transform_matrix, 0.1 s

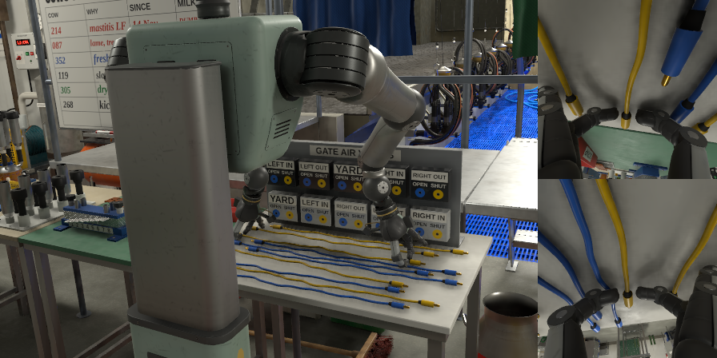R 577 -223 4, 7 -37 -93, 100 1 7, 21, tips 0 -20 127, 23 100 132, 0 19 130, -23 100 132. L 576 334 2, 9 37 -92, -100 0 -9, 21, tips 0 20 128, 23 -98 133, 0 -19 130, -23 -99 133. Base. Camera -842 -633 668, 83 49 -27, 50 -87 -6
right matrix: 0.020 0.997 0.069 0.577 0.929 0.007 -0.369 -0.223 -0.368 0.071 -0.927 0.004; gripper: 0.021; thumb: 0.000 -0.020 0.127; index: 0.023 0.100 0.132; middle: 0.000 0.019 0.130; ring: -0.023 0.100 0.132
left matrix: 0.030 -0.996 0.087 0.576 -0.929 0.005 0.370 0.334 -0.369 -0.092 -0.925 0.002; gripper: 0.021; thumb: 0.000 0.020 0.128; index: 0.023 -0.098 0.133; middle: 0.000 -0.019 0.130; ring: -0.023 -0.099 0.133
base: 0.000 0.000 0.000

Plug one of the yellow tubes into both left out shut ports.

right matrix: 0.024 0.997 0.075 0.578 0.930 0.005 -0.368 -0.222 -0.367 0.079 -0.927 0.000; gripper: 0.017; thumb: 0.000 -0.020 0.129; index: 0.023 0.102 0.129; middle: 0.000 0.014 0.130; ring: -0.023 0.102 0.129
left matrix: 0.031 -0.996 0.089 0.577 -0.929 0.004 0.371 0.334 -0.369 -0.095 -0.924 0.000; gripper: 0.012; thumb: 0.000 0.016 0.129; index: 0.023 -0.103 0.129; middle: 0.000 -0.014 0.130; ring: -0.023 -0.103 0.129
